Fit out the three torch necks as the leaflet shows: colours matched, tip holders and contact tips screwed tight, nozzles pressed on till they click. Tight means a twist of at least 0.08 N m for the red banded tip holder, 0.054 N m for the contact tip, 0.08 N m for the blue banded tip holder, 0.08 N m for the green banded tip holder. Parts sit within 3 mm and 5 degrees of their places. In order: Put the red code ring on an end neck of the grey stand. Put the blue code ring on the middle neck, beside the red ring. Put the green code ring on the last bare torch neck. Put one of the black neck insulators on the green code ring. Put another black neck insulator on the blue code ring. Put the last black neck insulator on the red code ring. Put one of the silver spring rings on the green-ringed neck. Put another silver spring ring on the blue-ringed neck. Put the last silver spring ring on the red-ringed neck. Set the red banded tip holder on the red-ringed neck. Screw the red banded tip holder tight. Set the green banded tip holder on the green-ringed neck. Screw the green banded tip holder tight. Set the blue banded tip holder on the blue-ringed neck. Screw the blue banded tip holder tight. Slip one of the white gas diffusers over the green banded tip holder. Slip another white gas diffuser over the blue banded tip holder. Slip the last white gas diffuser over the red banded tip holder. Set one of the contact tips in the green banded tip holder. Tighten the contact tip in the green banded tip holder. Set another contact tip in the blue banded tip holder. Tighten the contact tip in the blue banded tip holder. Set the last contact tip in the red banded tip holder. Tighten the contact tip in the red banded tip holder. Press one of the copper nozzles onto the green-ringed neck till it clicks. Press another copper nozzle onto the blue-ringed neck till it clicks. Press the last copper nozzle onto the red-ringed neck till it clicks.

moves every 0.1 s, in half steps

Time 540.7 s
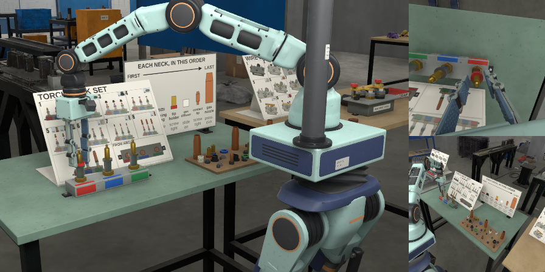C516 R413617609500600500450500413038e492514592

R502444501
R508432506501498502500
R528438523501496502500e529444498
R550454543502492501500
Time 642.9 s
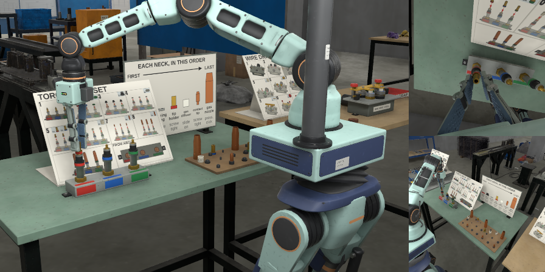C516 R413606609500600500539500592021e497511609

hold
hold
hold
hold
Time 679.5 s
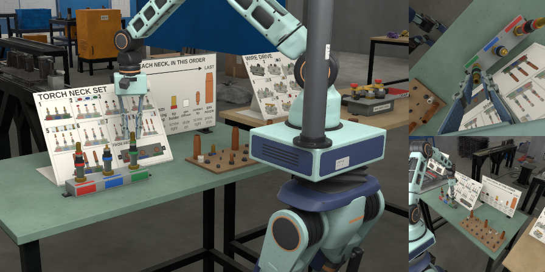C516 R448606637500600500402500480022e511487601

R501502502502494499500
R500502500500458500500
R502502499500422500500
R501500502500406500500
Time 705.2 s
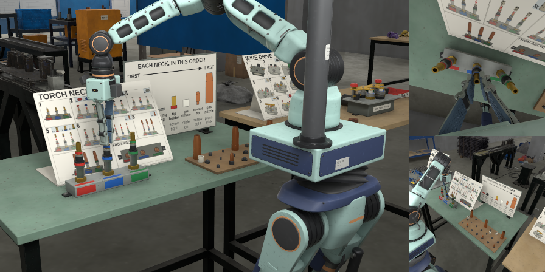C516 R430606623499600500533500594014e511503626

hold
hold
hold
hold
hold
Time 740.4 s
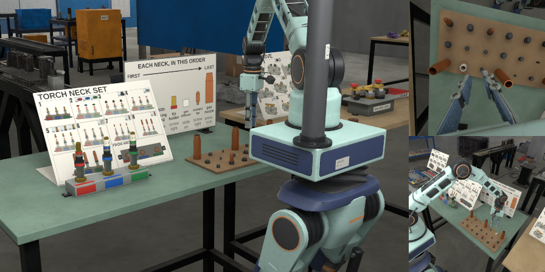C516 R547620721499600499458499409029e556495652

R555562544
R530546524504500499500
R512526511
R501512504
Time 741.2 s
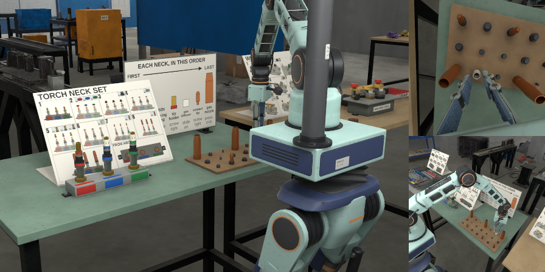C516 R553630726500600500458500409029e560504659

hold
R501510502
R501520502
R500524500
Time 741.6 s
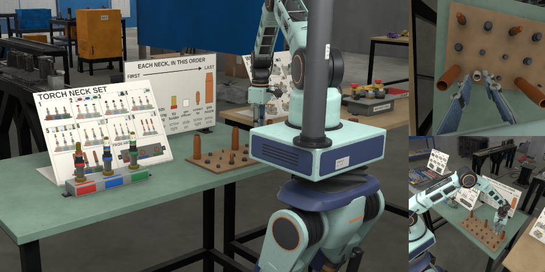C516 R553632726500600500458500409029e560505660

R500520500
R500516500
R500508500
R500502500
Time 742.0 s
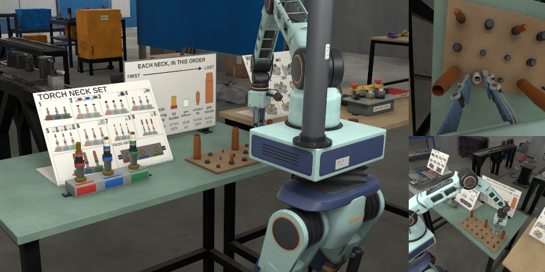C516 R553635726500600500458500409029e560507661

R500500500500500500471
hold
hold
hold
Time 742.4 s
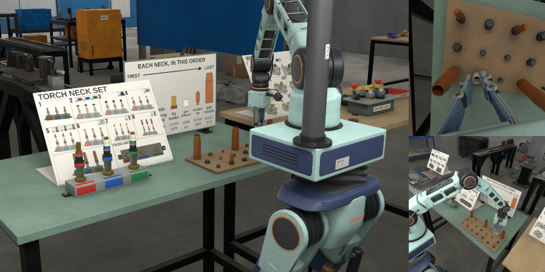C516 R553635726499600500458500409019e560507661

hold
hold
hold
hold
R500488500
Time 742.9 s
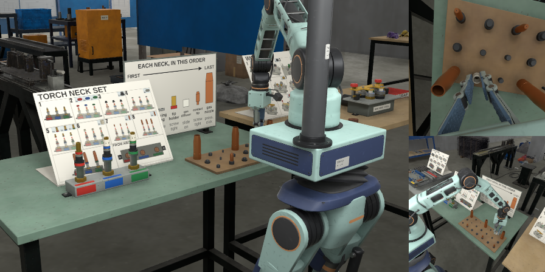C516 R553635726500600500458500409019e560507661

R498472499
R491450492
R480436483
R458426464501500502500
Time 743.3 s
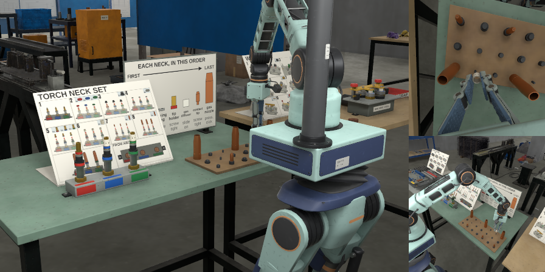C516 R550625724499600501458501409019e559500656

R435426444501500504500
R417432431501500504500
R409446425499500504500
R403458420
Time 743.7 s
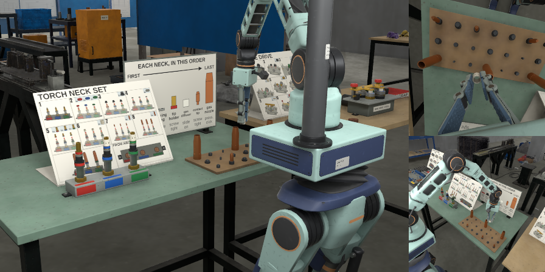C516 R534611710496600503458501409019e554486643

R403464418499500504500
R403470418
R402472416499500504500
R403478418501500504500
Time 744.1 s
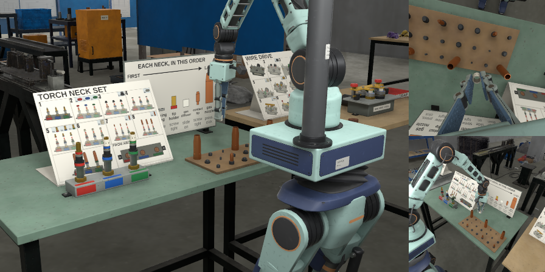C516 R513604692494600503458500409019e547477631

R400480417501500504500
R400482417501500504500
R402484416499500504500
R400486417499500504500
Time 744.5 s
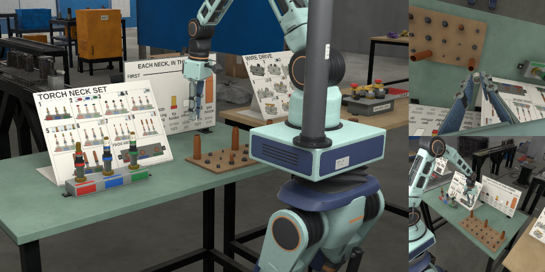C516 R492600674491600505457500409019e541474620

R400488417501500504500
R402490416502500506500
R402490416
R400492415501498504500
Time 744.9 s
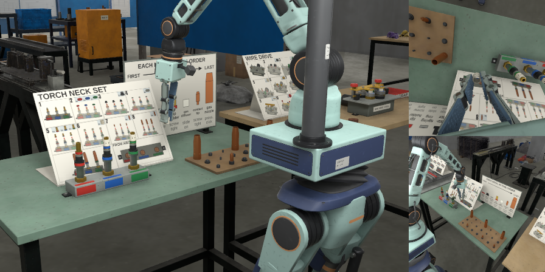C516 R470598656488599505457500410019e533474612

R400494415501498504500
R399496413502500506500e453514455
R402496416502500506500
R402498414502500506500
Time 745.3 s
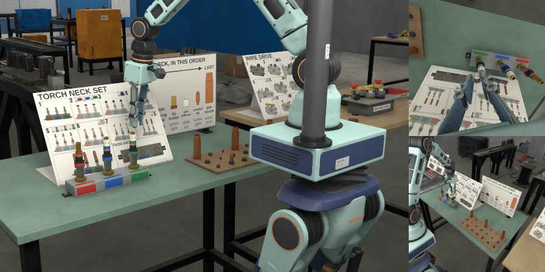C516 R448597637486599507458500409019e523477603

R402498416502500506500
R400500415
R402502416501500504500
R413504424501500504500
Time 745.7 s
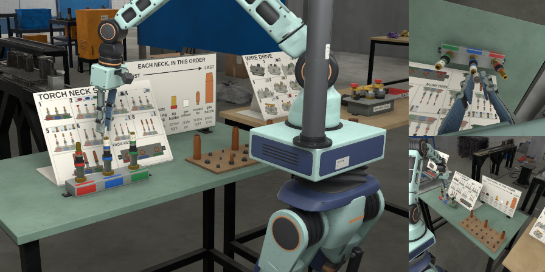C516 R427596619484598508458500409019e512484594

R424504433
R450504458501500504500
R472504477
R489502491
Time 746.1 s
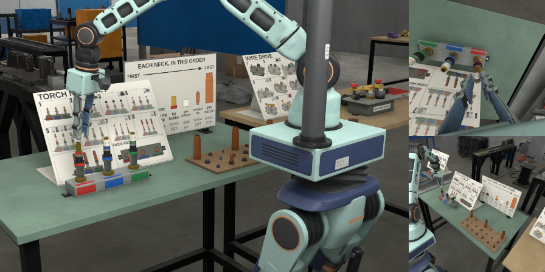C516 R415597609482598509457500410019e505491589

R497502497
R498502499
hold
hold
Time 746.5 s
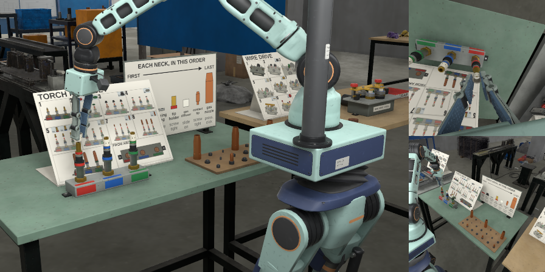C516 R414598608482598508457500410019e505491589

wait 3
R500504500
R500508500
R500510500
R500508500
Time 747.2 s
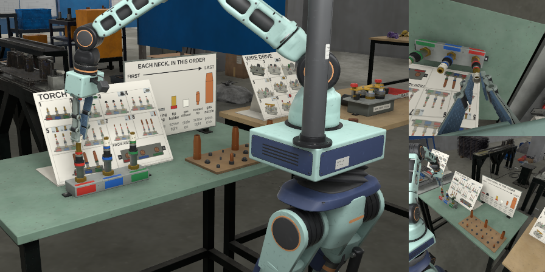C516 R414599608482598508457500410019e504492589

R498504501
R496502501
hold
R496500501
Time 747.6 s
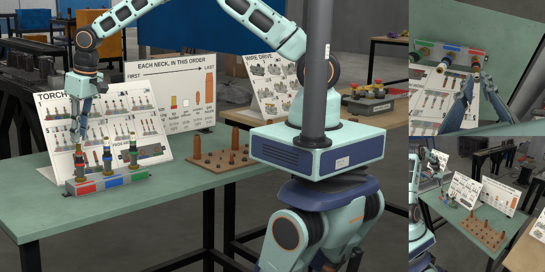C516 R414600609482598508457500410019e504493589

R497500503496500493500
R495502504494500487500
R495508504494500485500
R496508501494498485500
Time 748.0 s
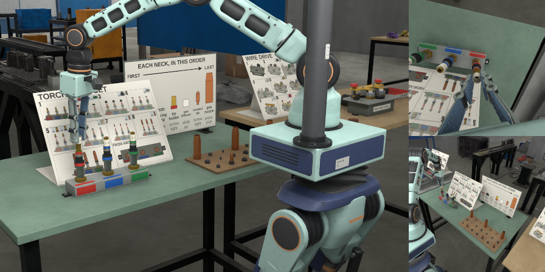C516 R413600609492600504458500409019e500498592

R496510501494498487500
R498512501495500489500
R500512500496500493500
R500512500497500497500
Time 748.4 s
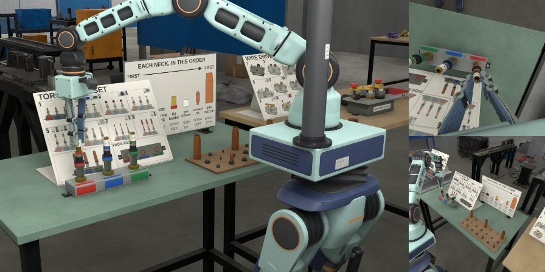C516 R413603609499600500458500409019e495506594

R500512500
R500510500
R500510500
R500510500
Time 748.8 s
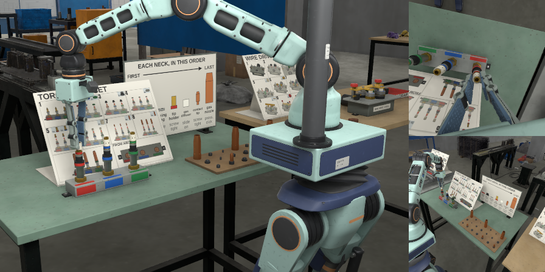C516 R413605609500600500458499409019e495508594

R500508500
R500506500
hold
hold
hold
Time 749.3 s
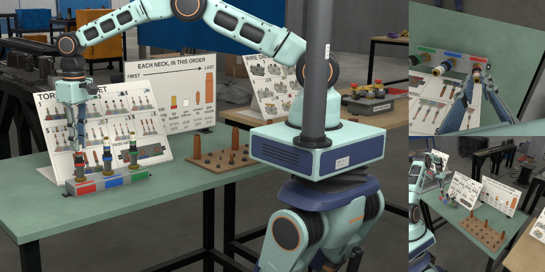C516 R413606609500600500458500409019e494508594

R500500500500500500510
R500500500500500500509
hold
hold
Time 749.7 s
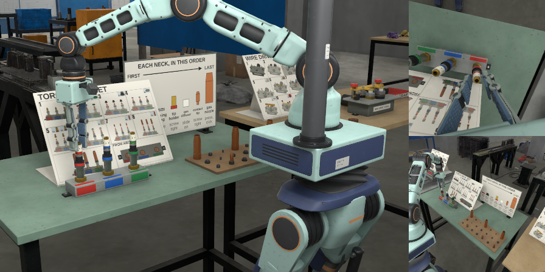C516 R413606609500600500458500409028e494508594

R500490500
R500474500
R507458502
R519452509500498500500
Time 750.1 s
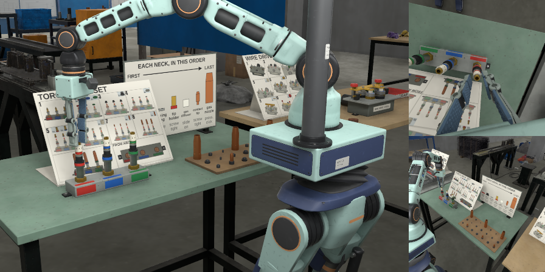C516 R413601609500600500458500409028e496506594

R542458523500494500500
R575474540500492500500
R599492554499492498500
R613504558499492498500
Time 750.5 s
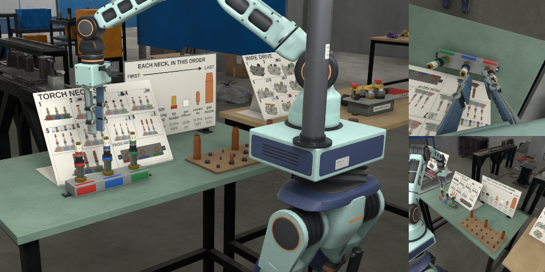C516 R428595617499600500463500407028e506491598

R616516559499490498497
R616522559499490498500
R618526559499490498500
R615528558501490498500
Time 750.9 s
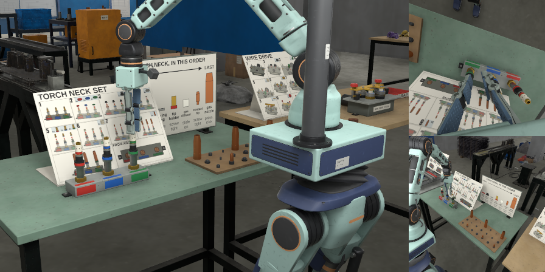C516 R453600630499600500470499405025e520479604

R613530558501490498500
R616534559499488498500
R616534559499488498500
R614536560499490498500
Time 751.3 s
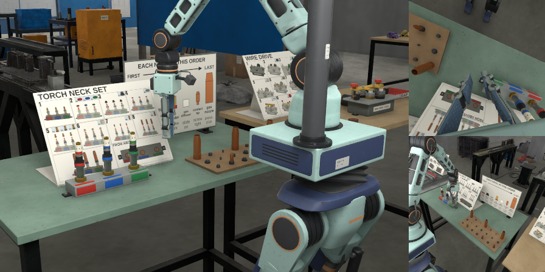C516 R478607642499600500478500402025e531475610

R611536557502490499497
R613540558502490499500
R613540558499490498500
R615542558499490498500
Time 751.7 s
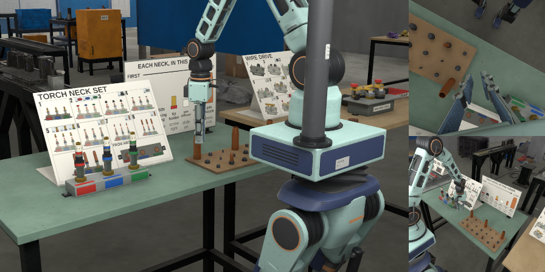C516 R502615655499600500486500401022e539474620

R608542554501492498500
R593538545502494499500
R571530535502494499500
R544520520
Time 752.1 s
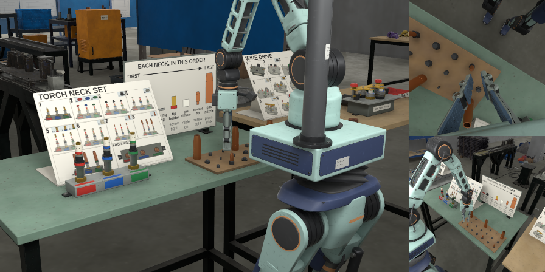C516 R523623665499600500492500400022e547477630

R520510511
R507506504
R503502503
hold
